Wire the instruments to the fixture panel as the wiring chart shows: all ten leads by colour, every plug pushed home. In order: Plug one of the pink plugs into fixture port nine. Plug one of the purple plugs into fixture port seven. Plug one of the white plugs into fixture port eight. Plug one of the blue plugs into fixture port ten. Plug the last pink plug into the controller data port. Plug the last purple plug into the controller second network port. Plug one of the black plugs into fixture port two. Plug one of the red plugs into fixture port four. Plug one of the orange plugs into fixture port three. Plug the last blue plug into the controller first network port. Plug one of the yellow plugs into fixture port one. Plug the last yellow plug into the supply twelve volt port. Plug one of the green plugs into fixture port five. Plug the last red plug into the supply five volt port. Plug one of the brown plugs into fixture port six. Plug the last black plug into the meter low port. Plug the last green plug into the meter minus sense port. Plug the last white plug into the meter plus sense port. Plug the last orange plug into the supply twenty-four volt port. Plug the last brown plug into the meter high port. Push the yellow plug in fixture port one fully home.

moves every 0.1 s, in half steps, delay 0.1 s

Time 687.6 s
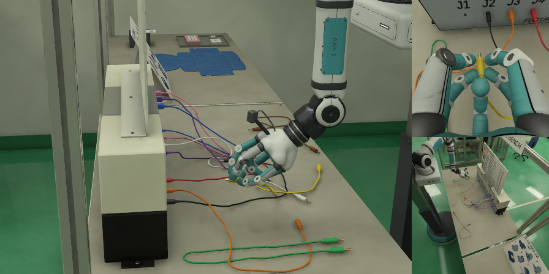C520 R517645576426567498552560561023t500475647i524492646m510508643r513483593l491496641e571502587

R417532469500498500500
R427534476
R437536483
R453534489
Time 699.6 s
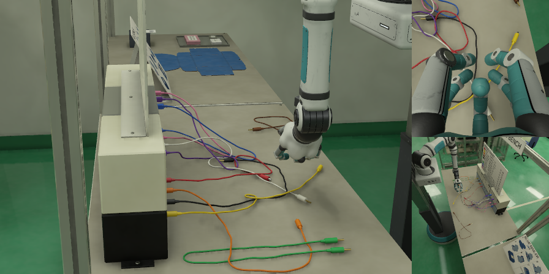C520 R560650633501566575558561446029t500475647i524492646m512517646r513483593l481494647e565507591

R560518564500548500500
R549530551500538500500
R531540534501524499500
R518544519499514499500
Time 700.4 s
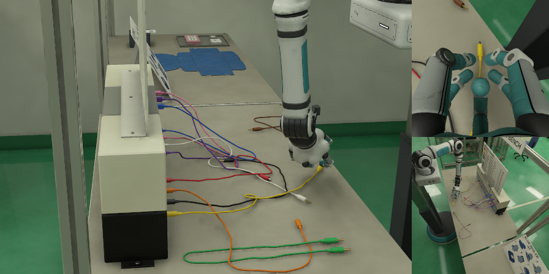C520 R576662649532566568531561427029t500475647i524492646m512517646r513483593l481494647e552520604

hold
hold
R505500510
R509504517500498500500
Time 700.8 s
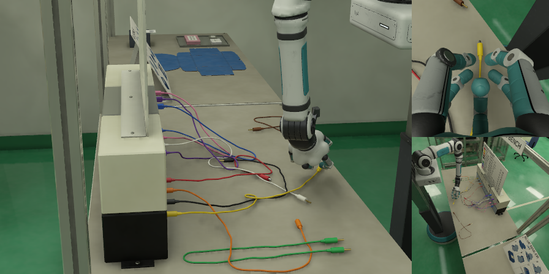C520 R576663650532565568531561427029t500475647i524492646m512517646r513483593l481494647e552520605

R514508526
R518512533500496500500
R521518539
R521522536499496501500
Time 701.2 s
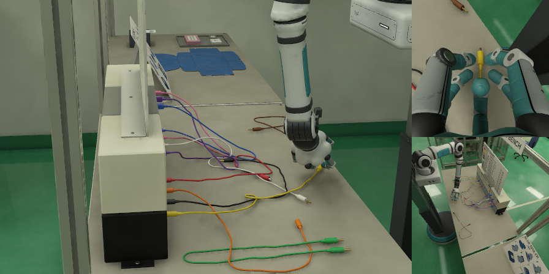C520 R579666656531565569533561428029t500475647i524492646m512517646r513483593l481494647e550524607

R515524528
R509524517
R505522510
R503518506
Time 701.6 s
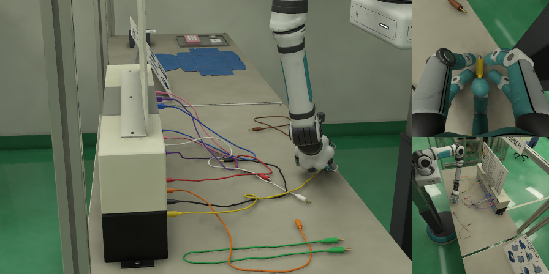C520 R581671660530566569533561428029t500475647i524492646m512517646r513483593l481494647e549529610

R501512501
R501508501500500500500m499500501
Rm496502502l497504501
Rm493504502l494507502
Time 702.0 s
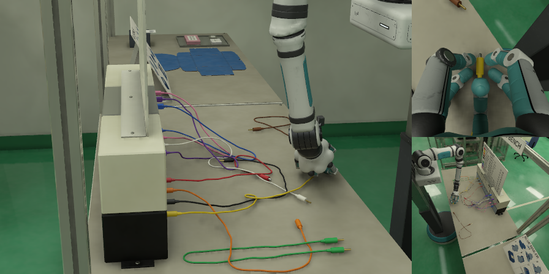C520 R581673660530565569533561428028t500475647i524492646m514514646r513483593l483491646e549531609

Rm491507502l492510503
Rm492509502l491509503
Rm489499500l504510500
Rm488490492l513509492
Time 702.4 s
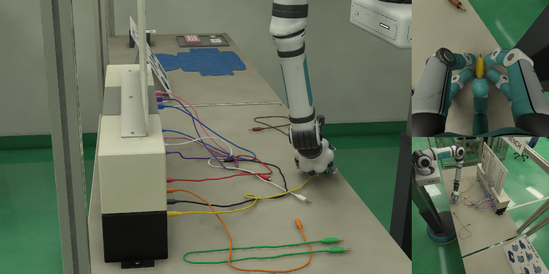C520 R581672660530565570533561428027t500475647i524492646m512514647r513483593l482492647e549531609

Rm488491492l512509492
Rm494497495l505505495
Rm493500498l502507498
Rm493499498l503507498
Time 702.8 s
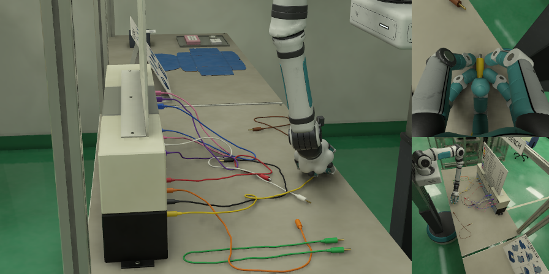C520 R581673660530565569533561428022t500475647i524492646m508508644r513483593l488495643e549531610

Rm493499497l504507497
Rm493498497
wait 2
Rm491489491l513505492
Rl513505491
hold
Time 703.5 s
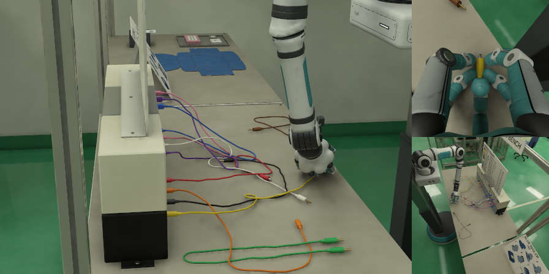C520 R581673660530566569533561428022t500475647i524492646m508507643r513483593l489494643e549531610

Rm490491492l511507492
Rm490492492
Rl510507493
hold
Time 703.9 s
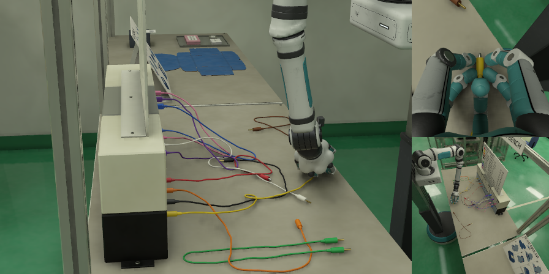C520 R581673660530566569533561428022t500475647i524492646m508507643r513483593l490494643e549531610

hold
hold
R501492501
R501484501
R501476501
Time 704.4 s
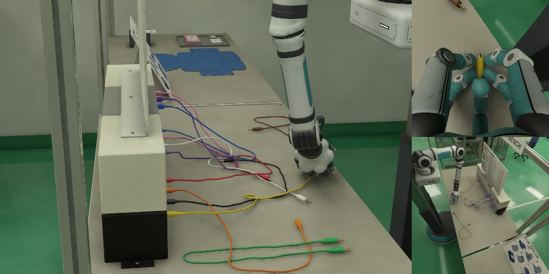C520 R581672660530566569533561428022t500475647i524492646m508507643r513483593l490494643e549531610

R503470503
R503464503
R501462501
R500468503
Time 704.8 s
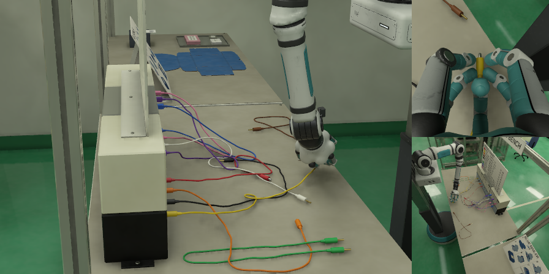C520 R581664660530566569533561428022t500475647i524492646m508507643r513483593l490494643e549523609

R500480503
R503490503
R503496503
hold
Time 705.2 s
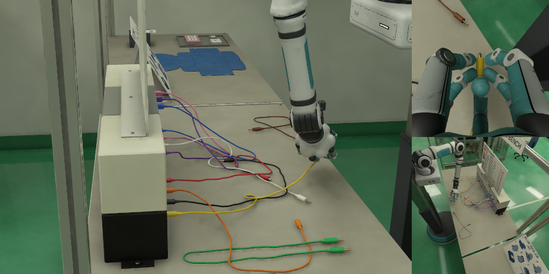C520 R581662660530566569533561428022t500475647i524492646m508507643r513483593l490494643e549520610

hold
R499488499500498500500
R493474496500494500500
R485452489500490500500
R480436484500486500500
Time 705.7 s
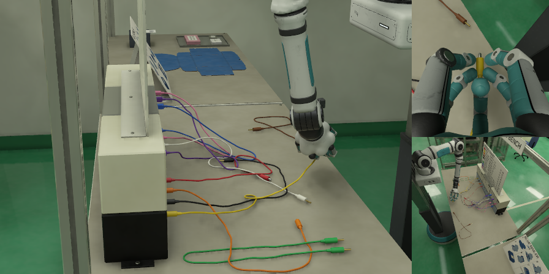C520 R580659660528566570535561429022t500475647i524492646m508507643r513483593l490494643e550517609

R472424477500480500500
R465420467500474500500
R457426455500466500500
R451434447503460500500
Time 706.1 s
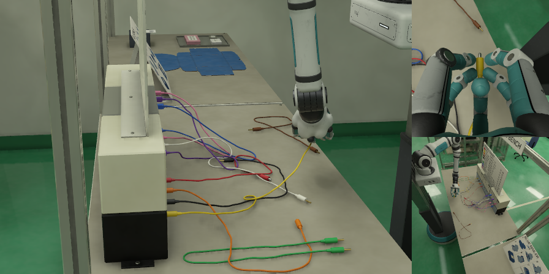C520 R574644654518566573545561434022t500475647i524492646m508507643r513483593l490494643e556501604

R447442440503454500500
R444446437500452500500
R442448436500452500500
R442448436500450500500
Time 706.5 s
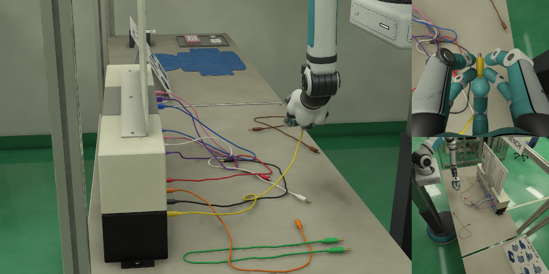C520 R560629639490566575566561456022t500475647i524492646m508507643r513483593l490494643e572485596

R444450434500450500500
R442452436500450500500
R441460437500450500500
R438470437499452501500
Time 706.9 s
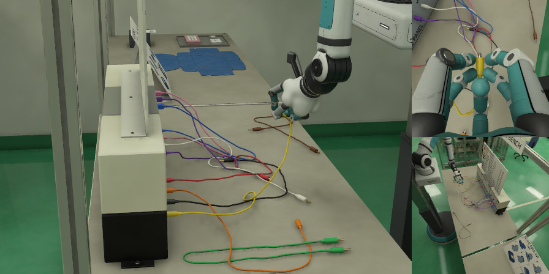C520 R548620625466566567577560480022t500475647i524492646m508507643r513483593l490494643e579478595

R435486434499452501500
R431500433500450500500
R430510435500450500500
R427514435497450500500
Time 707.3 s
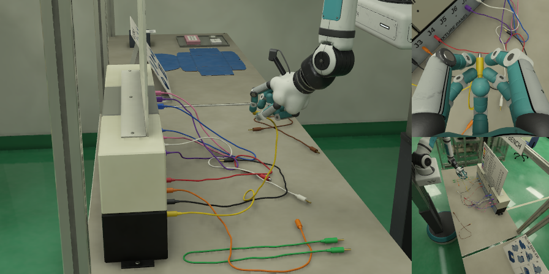C520 R531617608442566548579560513022t500475647i524492646m508507643r513483593l490494643e580476595

R428518436497448500500
R428518436497448500500
R428518436499450499500
R428518436499450499500
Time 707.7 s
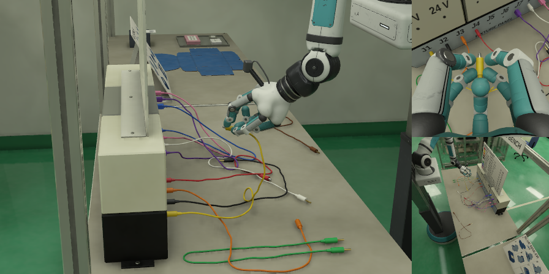C520 R516620594430566526571560537022t500475647i524492646m508507643r513483593l490494643e576479596

R428520439497452500500
R432522447497458500500
R439528460497468500500
R447532472499476499500
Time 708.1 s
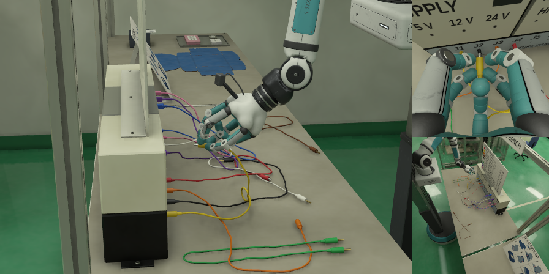C520 R500624580426567501554560559022t500475647i524492646m508507643r513483593l490494643e569485599

R458532486
R470526497497496500500
R482516499
R490506502
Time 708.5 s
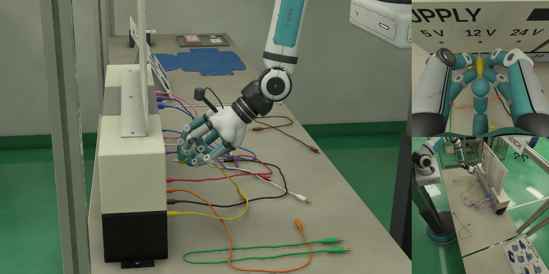C520 R490632574426567492548560564022t500475647i524492646m508507643r513483593l490495643e562493601

R496500504500500500500
hold
hold
hold
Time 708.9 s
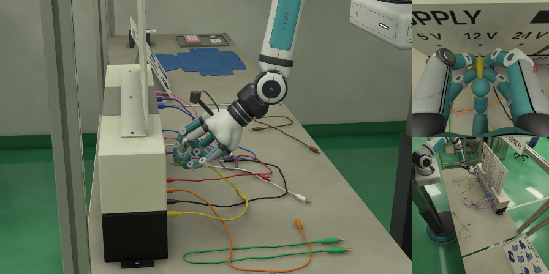C520 R489632575426567492548560564022t500475647i524492646m508507643r513483593l490495643e562494601

R499500501
R493498502500502500500
R487498502
R486498501500502500500
R487498502
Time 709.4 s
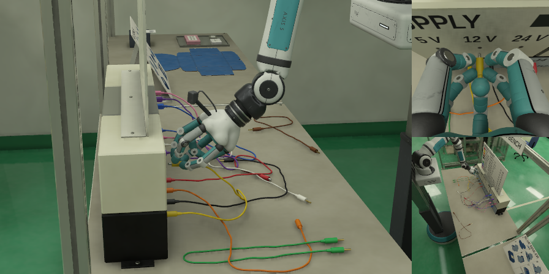C520 R487632574426567493549560564022t500475647i524492646m508507643r513483593l490495643e561495601

R487496502
R489496500
R492496500
hold
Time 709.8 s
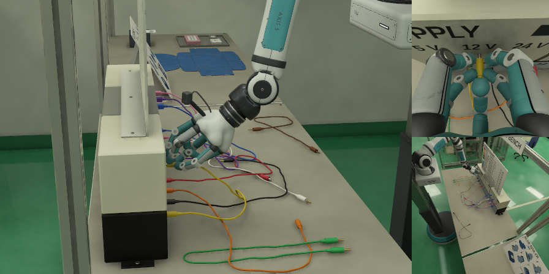C520 R484632574426567494549559564022t500475647i524492646m508507643r513483593l489495643e561495601

hold
hold
R496496502499500507500
R493496502498500511500
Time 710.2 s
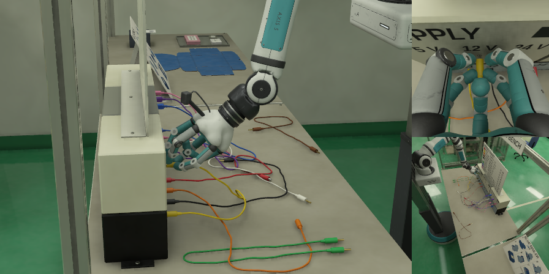C520 R484632574426567494549560564022t500475647i524492646m507508643r513483593l489496643e560496601

R493496502498500514500
R494498500499500513500
hold
R494496500499500504500
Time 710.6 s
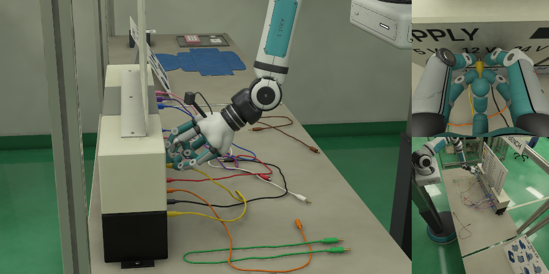C520 R483632574421561493544564563021t500475647i524492646m506508643r513483593l489498642e560498600

hold
hold
Rm503504500l494498500
Rm504506500
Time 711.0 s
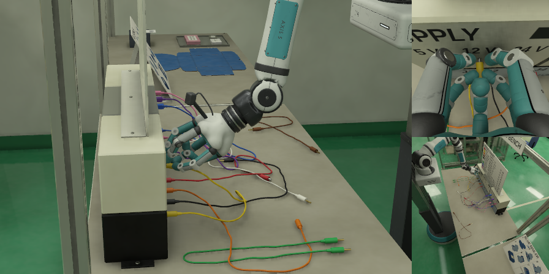C520 R483632574421560493543564563022t500475647i524492646m506508643r513483593l489498642e560499600

R499496501l493497500
Rm504506500l493498500
Rt500499500i500501500m504506499l493498499
hold
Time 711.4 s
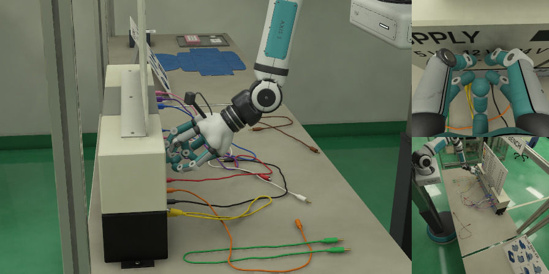C520 R482632574420560493543565563025t500477646i524492646m510515642r513483593l481495642e560499600

Rt500498500l497499500
Rm501501500
hold
Rt500499501
Rt500499502
hold
Rm496494501l507501501
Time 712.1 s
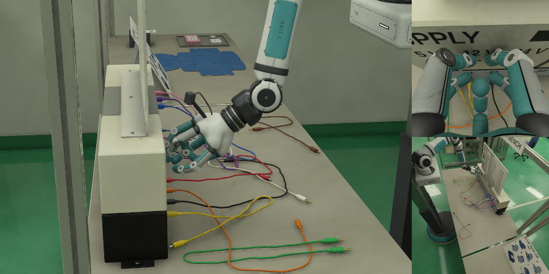C520 R483632574420560493543565563028t500477646i524493646m513518642r513483593l478494641e560498600

hold
Rt500498501m497496502
Rt500497500m501501503l501500502
Rt500496500m502503504l499499503
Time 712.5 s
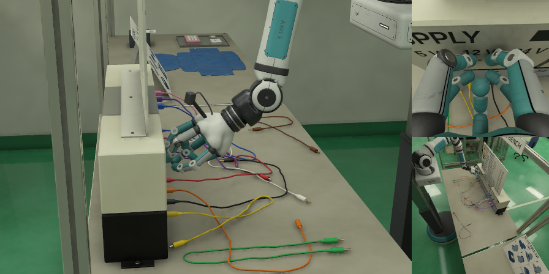C520 R483632574420560493543565563025t500477646i524493646m510514644r513483593l483495643e560499600

Rl498499503
Rt500497500m501501501l498499502
hold
Rt500499501
Rt500501502
Rt500502502
Rt500502502
Rt500501501
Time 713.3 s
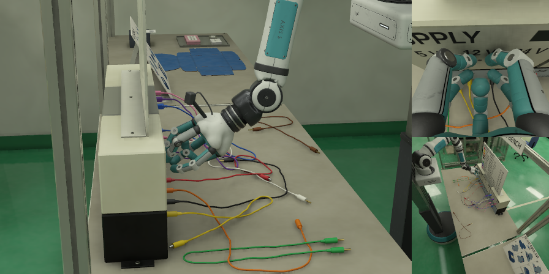C520 R483632574420560493543565563026t500478647i524493646m512516647r513483593l481494646e560498600

Rt500499500
R506496503t500496499
R513494504t500494498
R526492502t500496499
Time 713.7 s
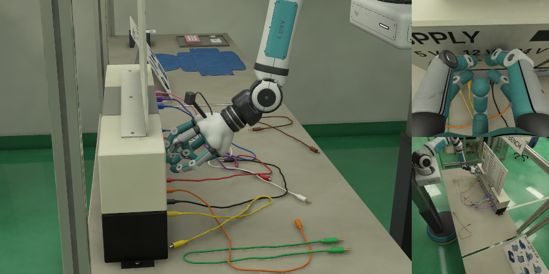C520 R483632574420560493543565563027t500476646i524493646m512516647r513483593l481494646e561498600

R538494500500502497500t500499501
R551500495500504492500t500501501
R562510489501506487500t500502501
R564522481501508484500
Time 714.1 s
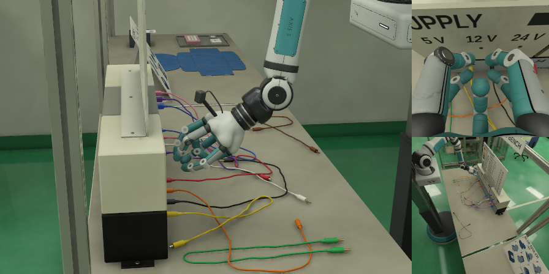C520 R490631573422562494546564562029t500474646i524493646m512516647r513483593l481494646e563495598

R559534475501510482500
R546548471501512482500
R530560471501512484500
R516568474500512489500
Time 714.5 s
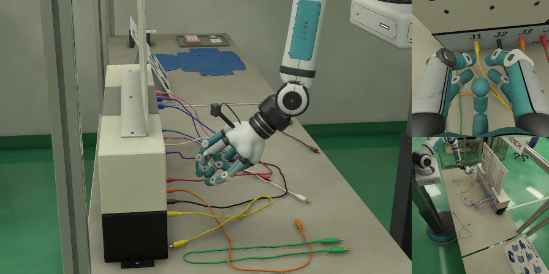C520 R503639568430571500558557559028t500476647i524493646m512516647r513483593l481494646e568498591

R505570477500512492500
R501564484498508493500
R501552493498504496500
R501534499
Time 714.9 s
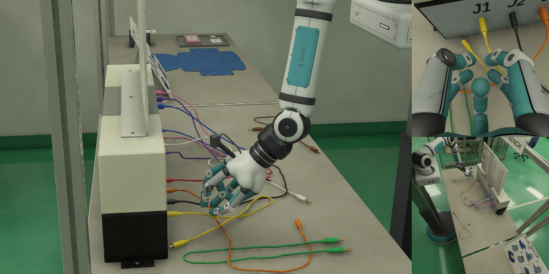C520 R504656563436576506566552554028t500476647i524493646m512516647r513483593l481494646e568514586

R501520501
hold
R503500503
hold
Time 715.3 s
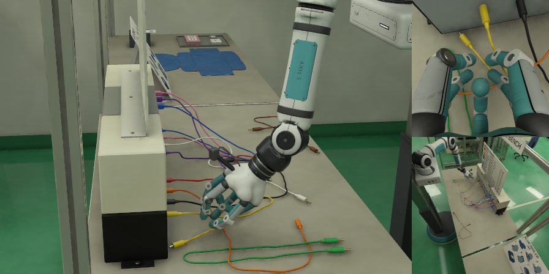C520 R504660562436577506567552553028t500476647i524493646m512516647r513483593l481494646e568517586

hold
R494502503
R487508502
R477516504500498500500
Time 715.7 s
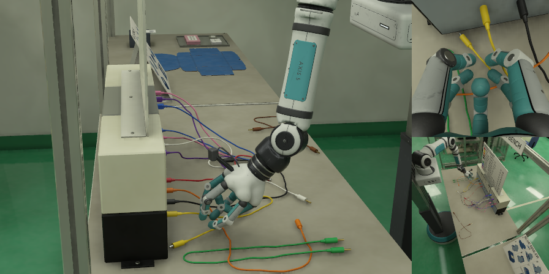C520 R503661562436577506567552553028t500476647i524493646m512516647r513483593l481494646e567518586

R472524504500496500500
R469530504500496500500
R473532502499496501500
R482528502
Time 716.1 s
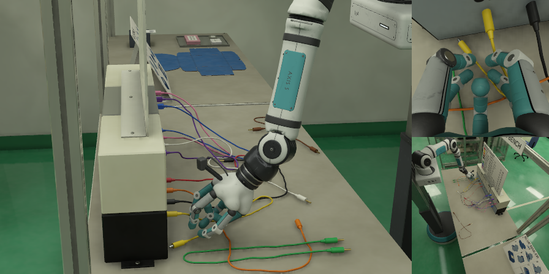C520 R497668563436577504565552555028t500476647i523494646m512516647r513483593l481494646e564526589

R490524502i500498501
R497516500
R501510501
Rm500501500
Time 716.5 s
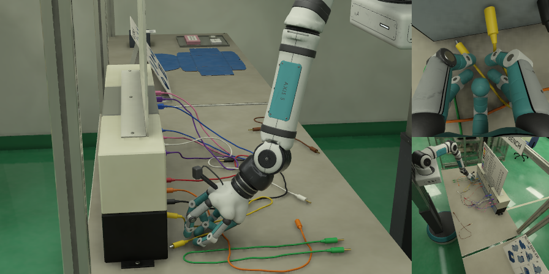C520 R495672562435576504565552555028t500476647i523493647m512516647r513483593l481494646e564530589

Rl498500502
Rm498504501l497501502
Rm497505501l496502503
Rm492497500l506504500
Rm492493497l511505496
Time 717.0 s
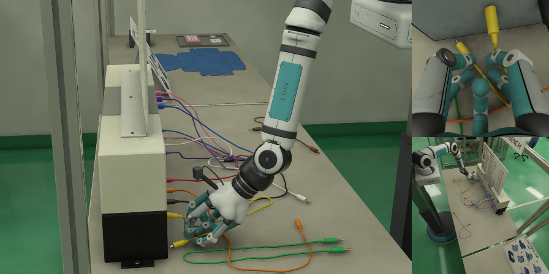C520 R495672562435576503565553555028t500476647i523493647m512515647r513483593l483494647e564530589

Rl510505495
Rl507503496
Rm496498499
Rm496497499
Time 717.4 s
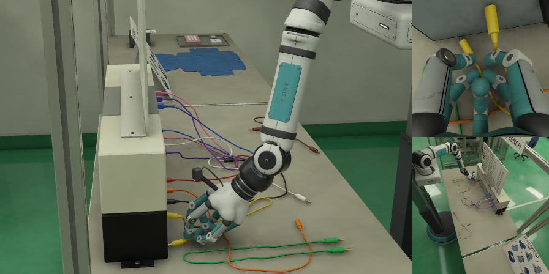C520 R495672562435576504565552555022t500476647i523492647m506509644r513483593l492498643e564531589

Rl502501498
Rm495497498
Rm495496498
Rm495496498l503502498
Rm495496498
Rm495496497
Rm494496497
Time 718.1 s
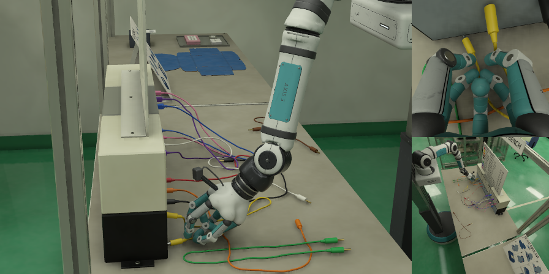C520 R495672562435576504565552555019t500476647i523492647m502507644r513483593l490497644e564531589

Rm494496497
R506496500m494495497
R513492498500502500500m494495497
R521486495
R528482493499504499500m494495496
R534480496499506499500
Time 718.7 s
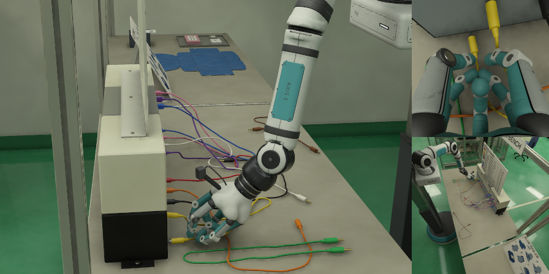C520 R498671561436576504565552555018t500476647i523492647m501506645r513483593l489496644e566528587

R537478496500506500500m495496496
R543478501500508500500
R545476504500510500500
R547474505500510500500
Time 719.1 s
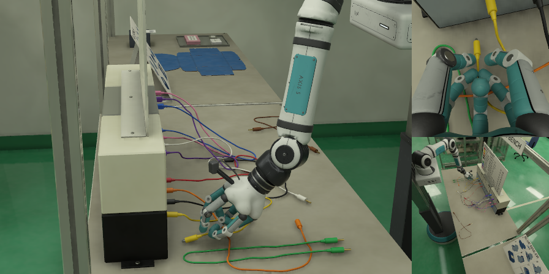C520 R507666561436577507569552551018t500476647i523492647m500506645r513483593l489496644e570522583

R547476505500510500500
R548482510500510500500
R551488512501510501500
R556496516503512500500
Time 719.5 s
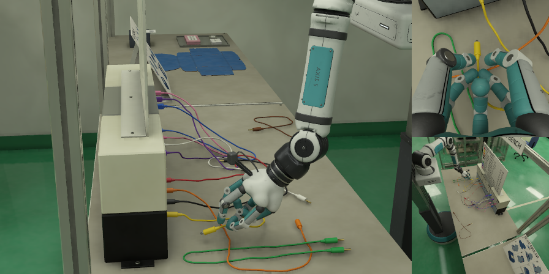C520 R517662562437577512572552546018t500476647i523492647m500506645r513483593l489496644e576517580

R559502516501512499500
R557504518500510500500
R557504521500510500500
R553508519500510500500
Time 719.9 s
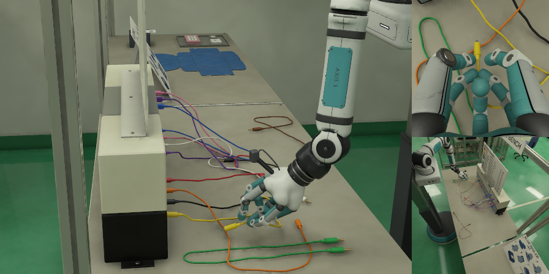C520 R529663566438576518575552540018t500476647i523492647m500506645r513483593l489496644e582516576

R547514517500508500500
R539520517500506500500
R533524514500506500500
R524526512
